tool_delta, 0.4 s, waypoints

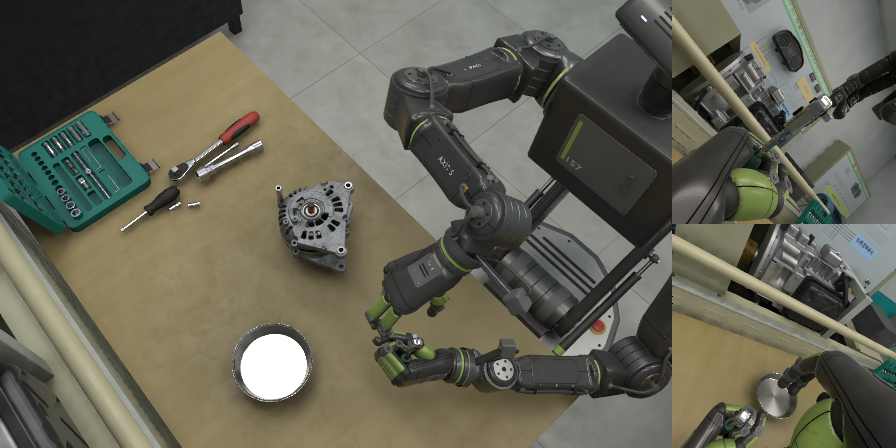R 99 900 326, -3 100 -6, -94 -5 -34, 64, tips 15 8 125, 24 87 126, 7 86 125, -10 40 66, -21 39 59. L 60 1009 346, -73 -21 65, 60 25 76, 0, tips 21 -65 106, 21 -43 63, 5 -40 64, -10 -38 59, -22 -37 56. Camera 1968, -1 88 47, 100 1 0

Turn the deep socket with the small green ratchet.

R396525495503499519532t500480499i500519499m500520500r500500499l500500500 L500501502500500500500t504483485i499505499m500500500r500498498l500498497
